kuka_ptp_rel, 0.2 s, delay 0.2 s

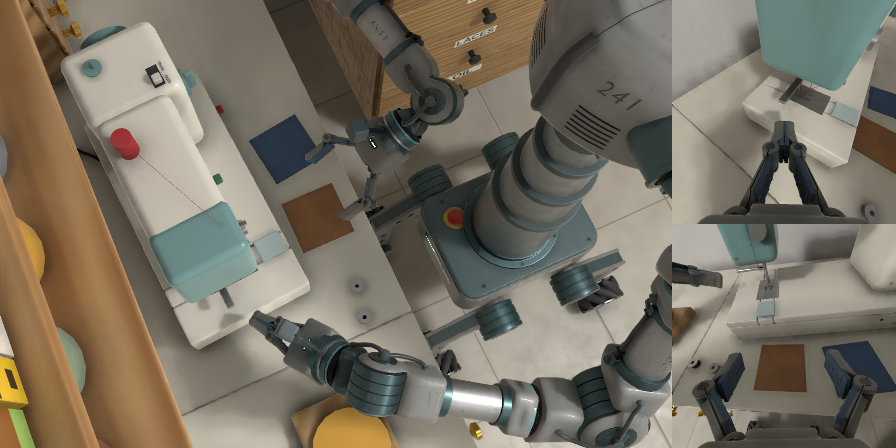R joints 50 39 -108 132 -25 -91 -76, 374 -91 840, 87 11 -49, 8 -99 -8, 96. L joints 22 26 -29 101 -122 52 -29, 543 63 859, 48 -70 -53, -82 -57 0, 0. Torso joints 379. Camera 519 268 2052, -11 -24 -96, -91 41 0

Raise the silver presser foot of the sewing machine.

R: PTP_REL {A1 -1.88, A2 -2.75, A3 -0.20, A4 -4.36, A5 -0.51, A6 -0.87, A7 0.37}
L: PTP_REL {A1 1.23, A2 -1.68, A3 -0.86, A4 -2.27, A5 -0.72, A6 -0.48, A7 -0.28}
L: GRIP(0.2)
